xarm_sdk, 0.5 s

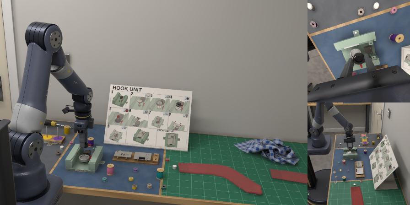R 389 -114 103, 1 0 -100, 100 2 1, 35. Base. Camera -907 -490 814, 93 6 -36, 8 -99 6
arm.set_servo_cartesian([389.2, -114.3, 102.8, 179.2, 0.1, 91.0])
arm.set_gripper_position(269)
base.move(0.0, 0.0, 0.0)

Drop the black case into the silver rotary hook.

arm.set_servo_cartesian([374.6, -118.0, 73.9, 179.7, 0.2, 89.3])
arm.set_gripper_position(203)
base.move(0.1, 0.0, 0.0)
